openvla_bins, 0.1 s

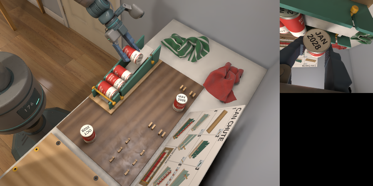R -19 -195 944, 61 65 46, 62 -75 24, 53. Base. Camera 885, 5 -51 -86

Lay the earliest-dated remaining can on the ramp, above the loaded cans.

128 128 129 128 128 128 123 128 128 128
